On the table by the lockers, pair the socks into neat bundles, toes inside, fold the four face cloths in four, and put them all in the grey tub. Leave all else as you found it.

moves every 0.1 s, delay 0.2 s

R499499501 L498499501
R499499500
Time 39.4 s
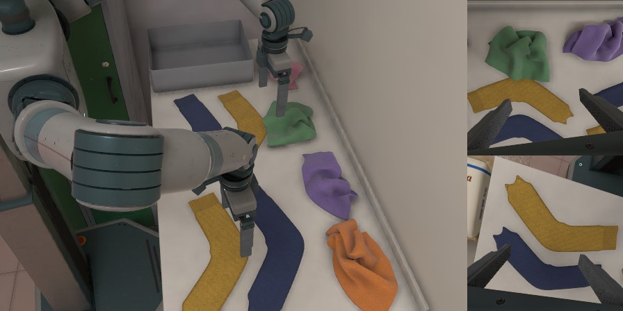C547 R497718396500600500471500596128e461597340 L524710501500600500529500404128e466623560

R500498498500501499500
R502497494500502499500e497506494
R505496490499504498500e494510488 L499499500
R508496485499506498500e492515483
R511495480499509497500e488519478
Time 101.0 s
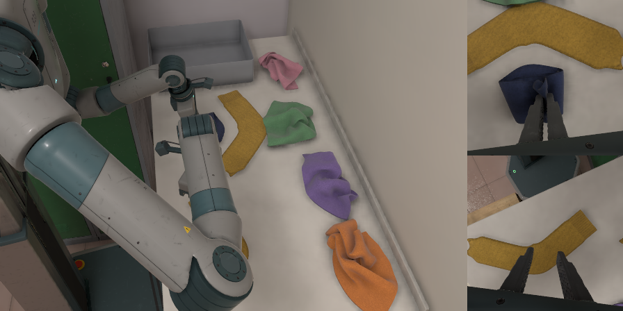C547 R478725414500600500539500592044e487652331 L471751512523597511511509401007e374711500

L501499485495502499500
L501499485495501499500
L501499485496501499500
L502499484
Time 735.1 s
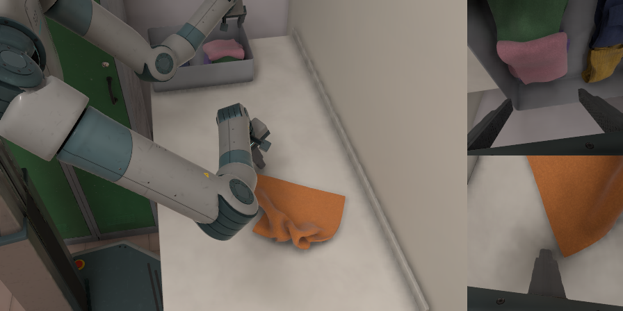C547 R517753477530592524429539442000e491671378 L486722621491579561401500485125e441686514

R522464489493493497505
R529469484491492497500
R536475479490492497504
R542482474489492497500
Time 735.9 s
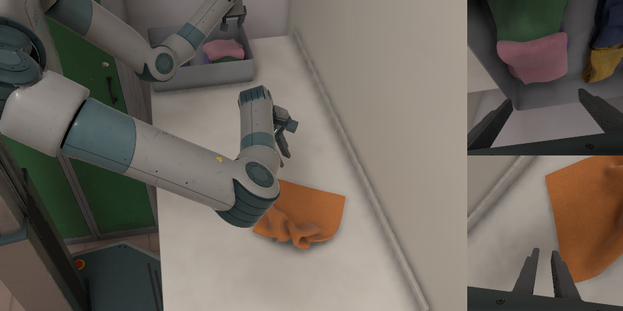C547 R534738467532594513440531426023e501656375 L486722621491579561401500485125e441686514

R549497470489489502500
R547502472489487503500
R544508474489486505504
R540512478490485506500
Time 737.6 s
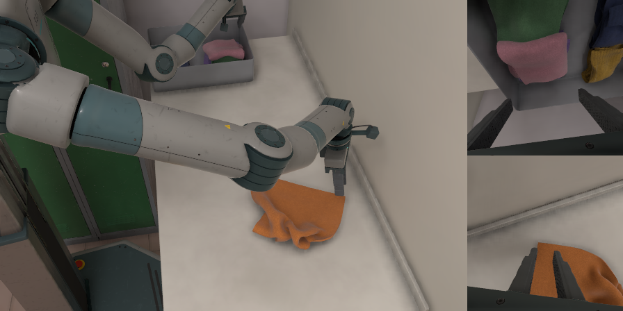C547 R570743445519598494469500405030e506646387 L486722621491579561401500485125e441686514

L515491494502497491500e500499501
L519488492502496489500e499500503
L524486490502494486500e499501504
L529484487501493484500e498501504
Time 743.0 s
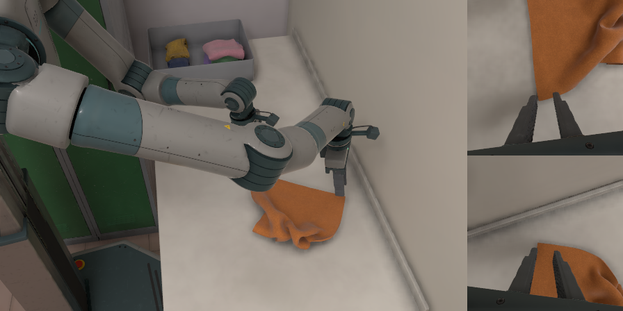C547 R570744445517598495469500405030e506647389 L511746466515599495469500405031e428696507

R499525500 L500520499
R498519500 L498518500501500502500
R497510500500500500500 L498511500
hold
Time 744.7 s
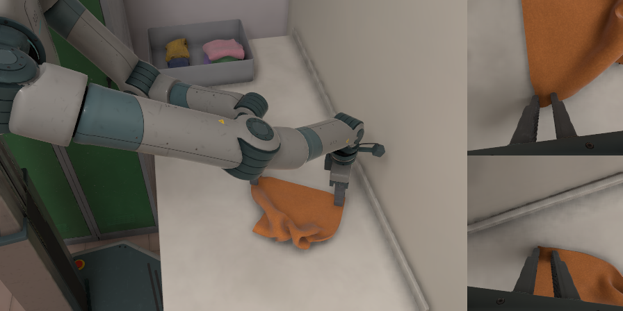C547 R571755444510599497469500405023e502653399 L512756465506600498469500405022e431694503

R497501495500500500495 L498502497500500500495
R497501495 L497502496
R497501495500500500493 L497502497500500500493
R497501494500500500493 L496502496500500500493
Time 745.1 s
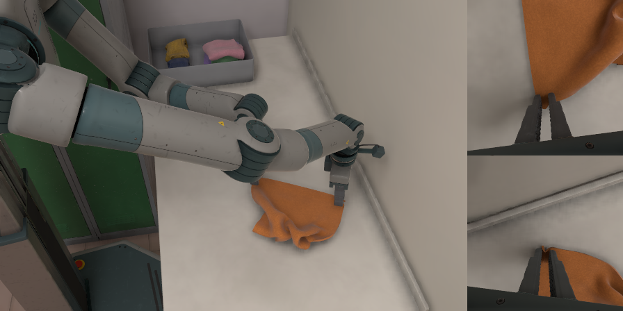C547 R570756443510600497469501405014e502653397 L512756464507600498469500405014e431694503

R497502494 L496502495500500500495
hold
R498501496 L497503497
hold
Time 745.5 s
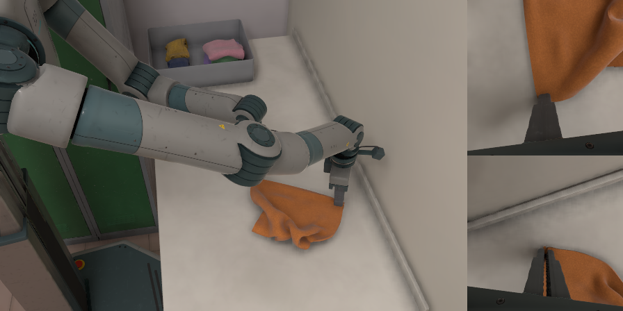C547 R570756442509600498469501405006e502653395 L512756462507600498469501405000e431694502

hold
L498502500
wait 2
L498496500
L498490500499500501531
L499485503
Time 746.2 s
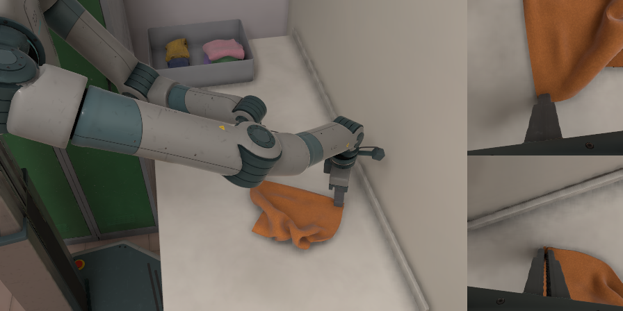C547 R570756442509600498469501405006e502653394 L511756462507600498469501405000e431694502

L501483506500500500500
L501485506
L500489505
hold
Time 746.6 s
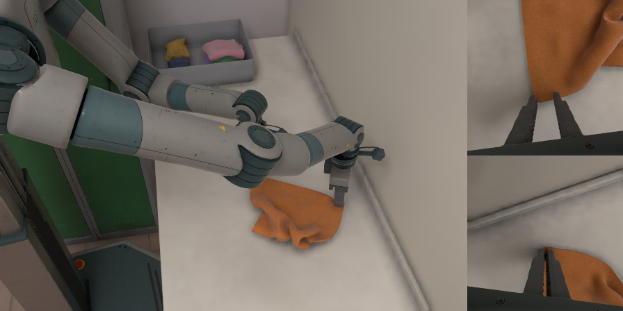C547 R570756442509600498469501405006e502653394 L512751463507600498469500405031e432694503

hold
L500498501
hold
hold
hold
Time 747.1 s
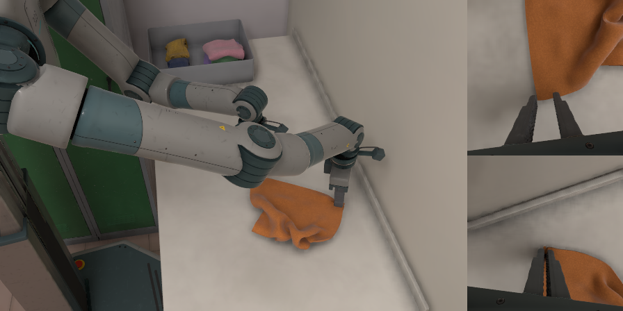C547 R570756442509600498469501405006e502653394 L512750464507600498469500405031e432693503

L502503498500500502500
L505506496500500503500
L505511495500500503500
L504513496500500502500
L501513497
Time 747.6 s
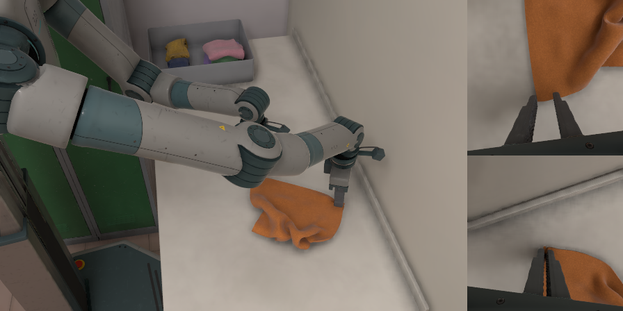C547 R570756442509600498469501405006e502653394 L513751463505600498469500405031e433692502

L500511499
L499507500500500500500
hold
hold
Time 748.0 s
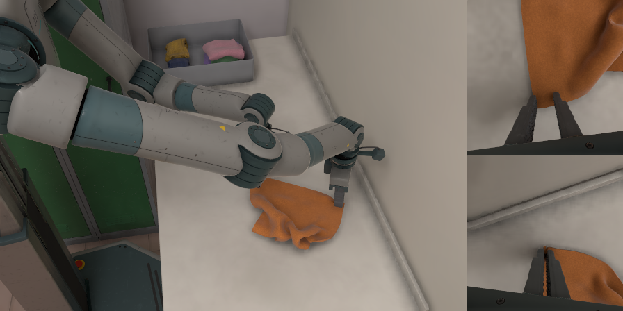C547 R570756442509600498469501405006e502653394 L514755462503600498469499405031e435691500

L499500500
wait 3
L499501500
L499502500
hold
L499502500
hold
L499502500500500500497
L499502499
L499502498500500500493
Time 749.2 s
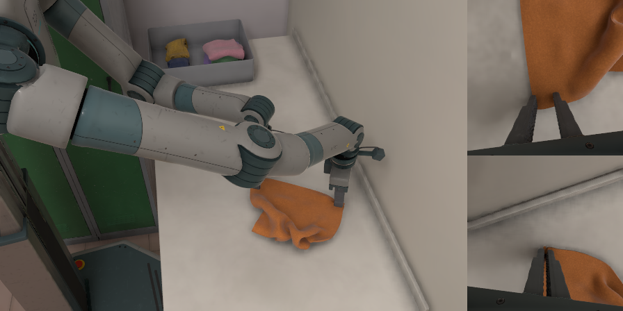C547 R570756442509600498469501405006e502653394 L514756462503600498469499405031e435691500

L498502498
L498502497500500500496
L498502497
L498502497500500500496
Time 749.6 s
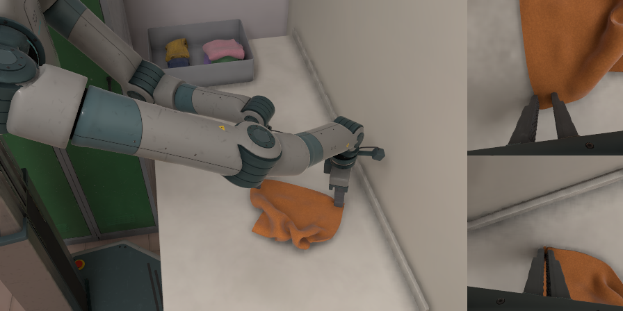C547 R570756442509600498469501405006e502653394 L514756462503600498469499405024e435691500

L497502497
L497502497500500500496
L497502496
L497502496500500500493
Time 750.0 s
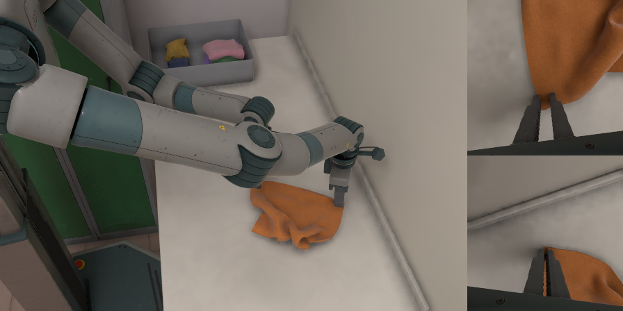C547 R570756442509600498469501405006e502653394 L514756461503600499469500405014e435691499

L497502495500500500493
L497503495500500500495
hold
hold
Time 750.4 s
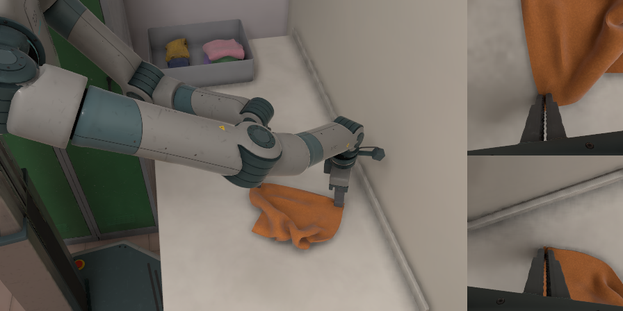C547 R570756442509600498469501405006e502653394 L513756460503600499469500405005e435692498

hold
L498502499
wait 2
L498496499
L498491499499500501540
L498487499499500501540
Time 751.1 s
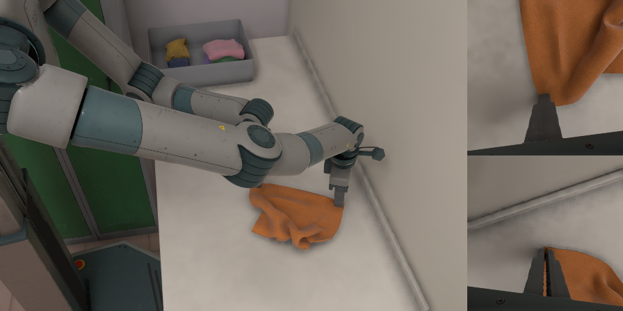C547 R570756442509600498469501405006e502653394 L513756459503600499469500405000e435692498

L499485500500500500540
L499488500500500500540
L499493500500500500540
L499497500500500500512
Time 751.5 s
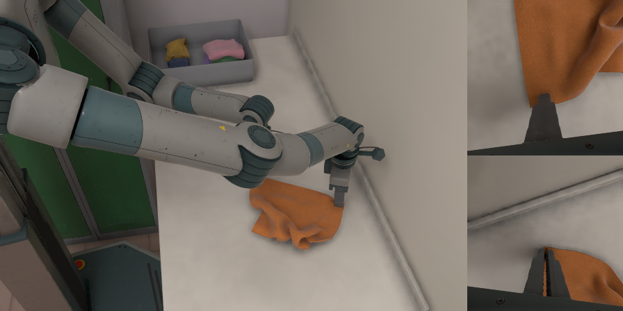C547 R570756442509600498469501405006e502653394 L513753459503600498469499405000e435691498

hold
hold
hold
hold
L500504502
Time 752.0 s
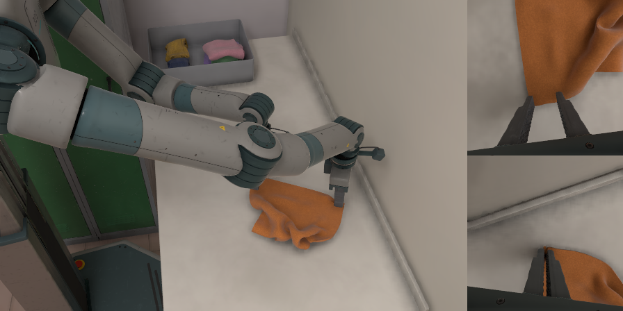C547 R570756442509600498469501405006e502653394 L513751459503600499469500405042e435691498

L500508502
L500512503
L500513503
L500509502
hold
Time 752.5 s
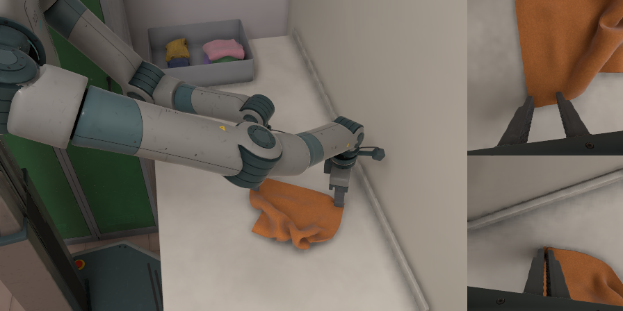C547 R570756442509600498469501405006e502653394 L513753459503600499469499405042e435691498

hold
L499500501500500500497
L499500501500500500496
hold
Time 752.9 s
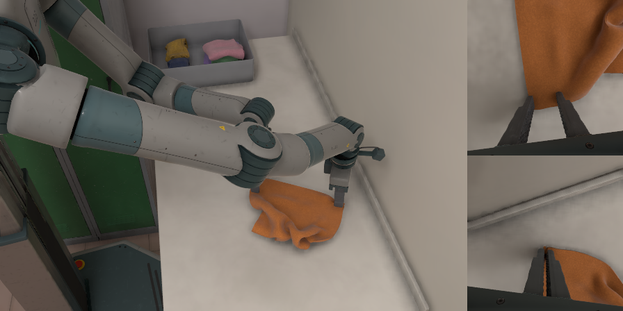C547 R570756441509600498469501405006e502653394 L513756460503600499469499405042e435691498

L499500501500500500503
hold
hold
L499500500
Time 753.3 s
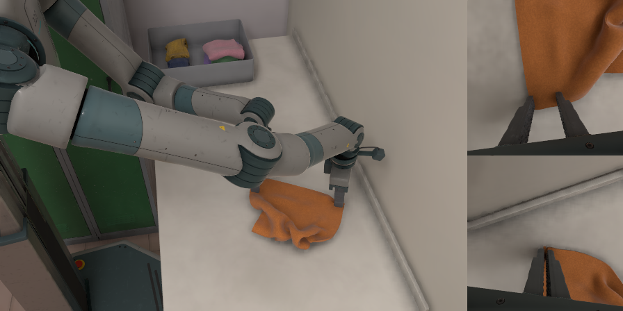C547 R570756441509600498469501405006e502653394 L513756460503600499469499405041e435691498

hold
L499501500
L499502500
hold
L499502500
hold
L499503500
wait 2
L499502500500500500497
hold
L499503499500500500493
L498503498
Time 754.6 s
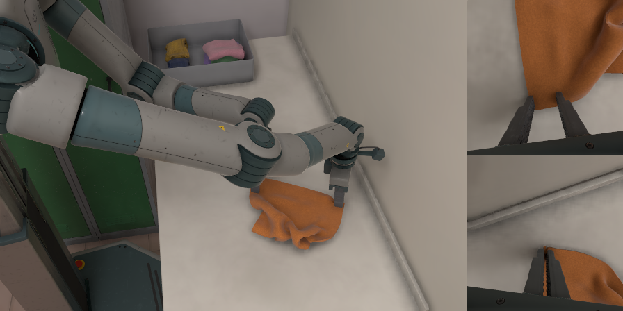C547 R570756441510600498469501405006e502653394 L513756460503600499469499405038e435691498

L498502497500500500496
L497502496
L497503496499500500496
L497503496
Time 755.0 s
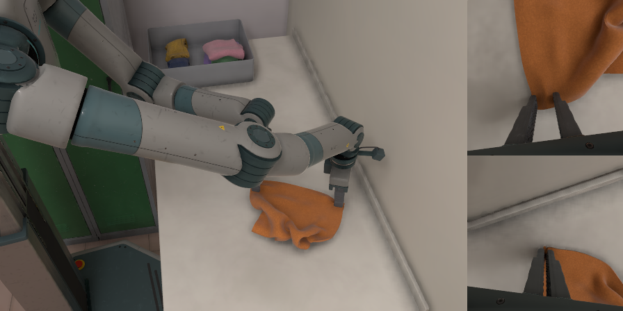C547 R570756442509600498469501405006e502653394 L513756459503600499469500405031e435691498

L497503497500500500496
L497503497500500500500
L497503497500500500497
hold
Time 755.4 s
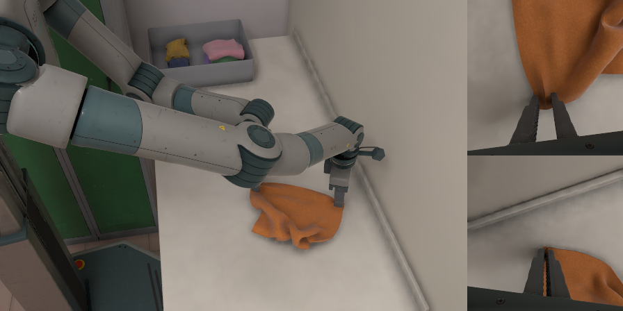C547 R570756441509600498469501405006e502653394 L513756458503600498469499405022e435691497

L498503498
hold
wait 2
L498503499500500500497
L498503498
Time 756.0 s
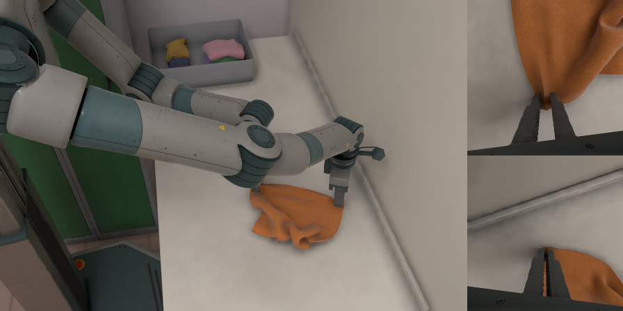C547 R570756441509600498469501405006e502653394 L513756458503600498469499405019e435691497

L498503498500500500496
L497502497
L497503497500500500494
L497503496500500500494
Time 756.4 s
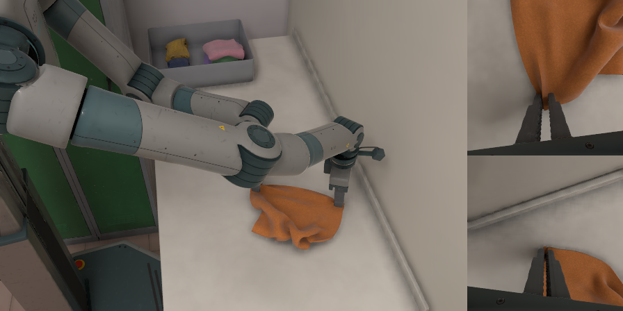C547 R570756441509600498469501405006e502653394 L513756457503600499469499405013e435691497

L497503496
hold
hold
L498502499
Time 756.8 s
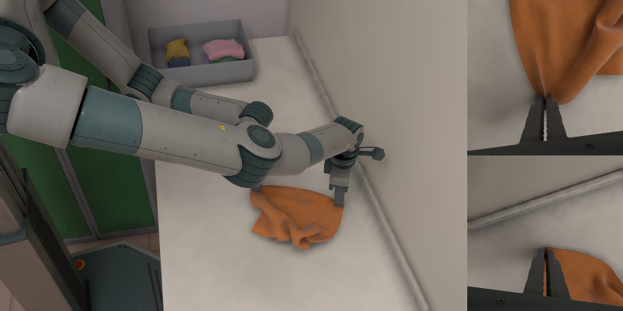C547 R570756441509600498469501405006e502653394 L512756456503600499469500405005e435692496

hold
hold
R496491496501500501500 L498492501501501501500
R494480494503500503500 L497481503503503501500
R492465490507500505500 L497465507506506501500
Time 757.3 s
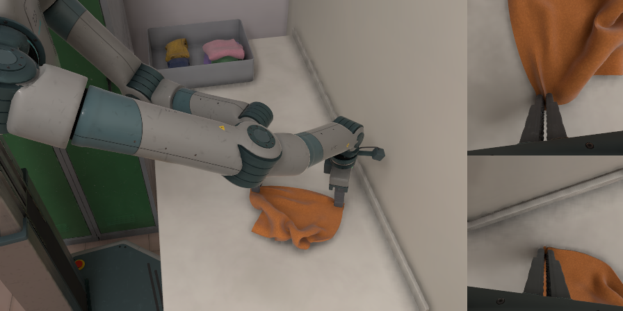C547 R570755441509600498469501405006e502653394 L512756456503600499469500405005e435692496

R490454489509501506500 L497453509508508500500
R488450487510502504500 L497450512509510499500
R486452487511504501500 L498453513510512497500
R486456487511507498500 L499457516510515496500
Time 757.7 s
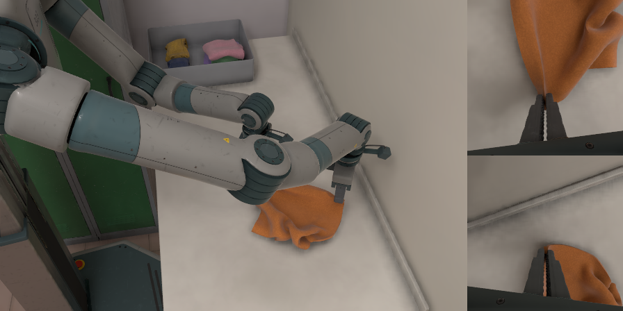C547 R568745438505600505468506405006e505649382 L512745458503600505463506407005e436690497

R486459488511509496500e496486443 L501460516509517495500
R485462488511512496500 L502463517509519495500
R485464489512514495500 L503466518509520494500
R484465489512515495500 L504467518509521493500
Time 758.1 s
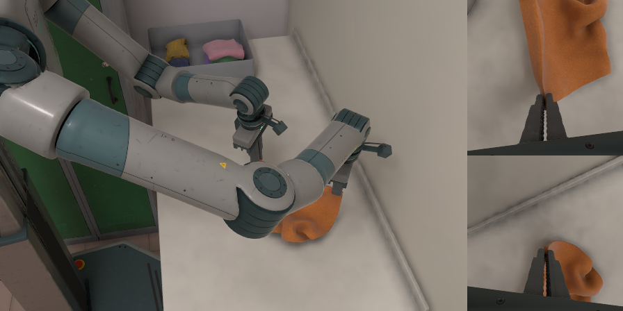C547 R563729434510598518460520411005e504643357 L512729463511598516446519418005e440687504

R484466489512515494500 L504468518509521493500
R482466491513515494500 L503467516509520492500
R481467492513514493500 L502467516509519492500
R480466493513514492500 L502466515509518490500
